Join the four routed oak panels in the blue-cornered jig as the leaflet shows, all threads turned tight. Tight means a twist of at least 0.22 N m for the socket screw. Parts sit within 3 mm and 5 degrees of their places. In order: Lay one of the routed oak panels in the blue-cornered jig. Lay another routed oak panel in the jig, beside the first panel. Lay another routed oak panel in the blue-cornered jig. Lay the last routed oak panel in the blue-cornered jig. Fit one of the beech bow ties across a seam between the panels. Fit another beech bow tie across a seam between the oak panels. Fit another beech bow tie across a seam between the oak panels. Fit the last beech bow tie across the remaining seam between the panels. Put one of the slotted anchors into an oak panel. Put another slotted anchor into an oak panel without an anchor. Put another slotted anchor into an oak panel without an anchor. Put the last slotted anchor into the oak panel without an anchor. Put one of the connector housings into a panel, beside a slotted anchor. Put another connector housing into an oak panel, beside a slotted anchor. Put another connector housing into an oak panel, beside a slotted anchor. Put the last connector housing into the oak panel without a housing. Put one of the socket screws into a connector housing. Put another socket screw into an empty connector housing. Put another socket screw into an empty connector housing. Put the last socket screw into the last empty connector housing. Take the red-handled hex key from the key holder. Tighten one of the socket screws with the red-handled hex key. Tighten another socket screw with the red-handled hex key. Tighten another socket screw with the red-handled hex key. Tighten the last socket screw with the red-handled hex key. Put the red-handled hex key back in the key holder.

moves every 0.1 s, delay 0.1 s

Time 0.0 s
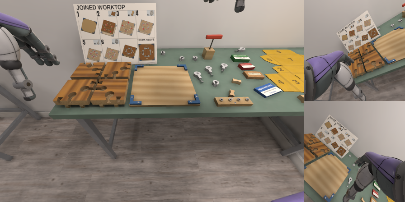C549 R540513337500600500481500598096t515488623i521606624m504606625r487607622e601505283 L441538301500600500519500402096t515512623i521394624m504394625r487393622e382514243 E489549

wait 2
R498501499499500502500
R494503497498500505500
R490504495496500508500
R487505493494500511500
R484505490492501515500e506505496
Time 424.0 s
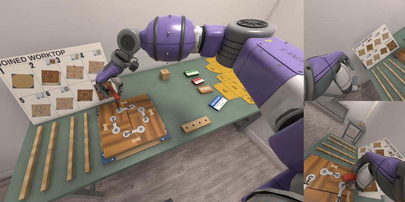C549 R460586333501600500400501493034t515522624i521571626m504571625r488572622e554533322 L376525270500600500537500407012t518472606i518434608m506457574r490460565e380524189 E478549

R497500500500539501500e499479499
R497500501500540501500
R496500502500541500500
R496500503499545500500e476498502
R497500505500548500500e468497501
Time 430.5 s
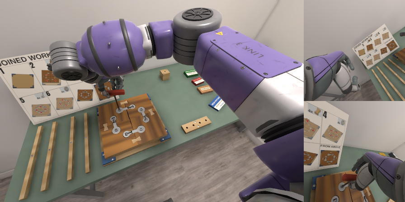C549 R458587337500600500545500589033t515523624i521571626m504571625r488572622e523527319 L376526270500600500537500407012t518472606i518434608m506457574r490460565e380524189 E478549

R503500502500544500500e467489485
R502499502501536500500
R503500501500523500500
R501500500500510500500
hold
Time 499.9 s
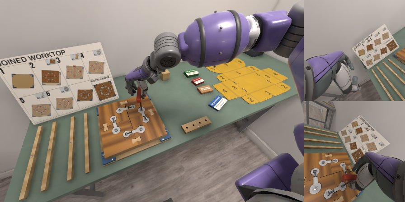C549 R485587333501600500414501552033t514523624i520571626m504571625r487572621e579521314 L376526270500600500537500407012t518472606i518434608m506457574r490460565e380524189 E478549

R497500505500548500500t501500500
R497500505501549500500
R498500505501551500500e458501513
R500500505500549500500e454500509
R501500505500550499500e454502507
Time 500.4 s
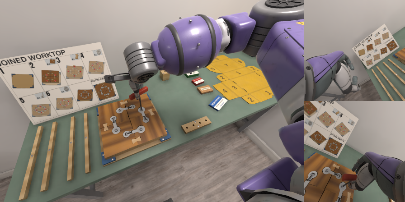C549 R484587335499600499487500599034t515523624i520571626m504571625r487572621e564523320 L376526270500600500537500407012t518472606i518434608m506457574r490460565e380524189 E478549

R501500505500549499500e455502504
R502502503500550499500e456493501
R503500503500549499500e456477496
R503500502500543499500e464476494
R502499502500533499500e475483494
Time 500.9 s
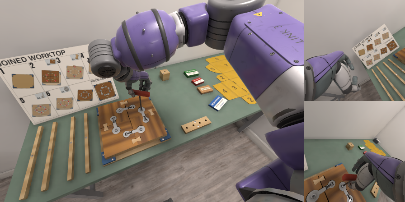C549 R485587338500600500570500571034t515522624i520571626m504571625r487572621e540519321 L376526270500600500537500407012t518472606i518434608m506457574r490460565e380524189 E478549

R502499501500520500500e486490496
hold
hold
hold
R499497499499488500500
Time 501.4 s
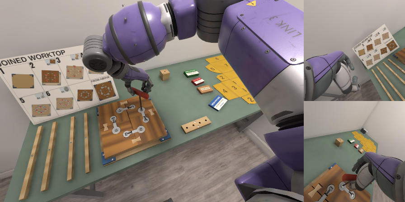C549 R485587338500600500585500552034t515522624i520571626m504571625r487572621e533514320 L376526270500600500537500407012t518472606i518434608m506457574r490460565e380524189 E478549

R498493499499475500500e513488499
R498488498500463500500e521483498
R497486497500454500500e531484498
R497488496500449500500e538486497
R498491496500448501500e545492496
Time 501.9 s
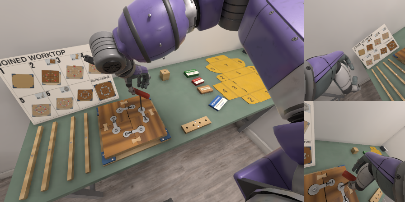C549 R484582337500600499539500592034t515523624i520571626m504571625r487572621e542508319 L376526270500600500537500407012t518472606i518434608m506457574r490460565e380524189 E478549

R500497495500449501500e548499495
R501499495500449500500e549506494
R501500495499450500500e547509492
R502500495499450501500e543508490
R503501497499453501500e533503489 Le500499499
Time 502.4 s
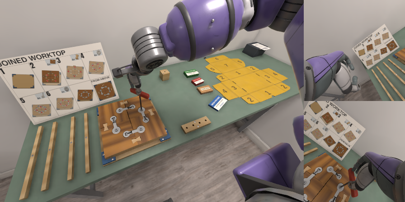C549 R484581334501600499447501585034t515523624i520571626m504571625r487572621e567508316 L376526270500600500537500407012t518472606i518434608m506457574r490460565e380525189 E478549

R503501498499459501500e520498491 Le500501500
R503500499499463501500
R502499500500465501500
R502500500500467501500e509524502
R503500500500465500500e508539506
